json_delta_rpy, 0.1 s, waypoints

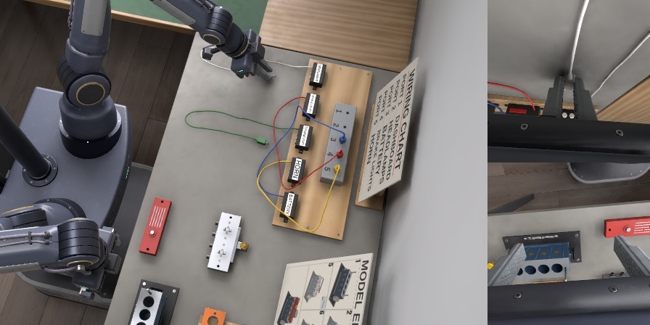R 271 -238 172, 0 0 -100, 0 100 0, 110. L 479 377 20, 57 4 -82, -8 100 -1, 12. Base. Camera 604 -426 1420, -8 36 -93, 97 23 0

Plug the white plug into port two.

{"right": {"position": {"x": 0.6, "y": -0.3, "z": 0.2}, "rotation": {"roll": 0.0, "pitch": -0.1, "yaw": 0.0}}, "left": {"position": {"x": 25.9, "y": -12.6, "z": 59.0}, "rotation": {"roll": -15.1, "pitch": 9.5, "yaw": 14.7}, "grip": 0.00}}
